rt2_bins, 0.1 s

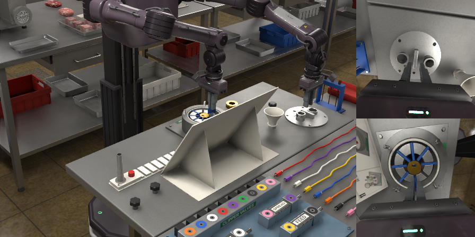R 380 91 95, 1 0 -100, -100 0 -1, 5. L 588 451 70, 0 0 -100, 3 -100 0, 21. Base. Camera 1596 -1192 1013, -65 59 -49, 67 75 1

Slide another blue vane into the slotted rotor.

0 128 128 125 128 128 128 255 128 128 128 128 128 128 206 128 128 128
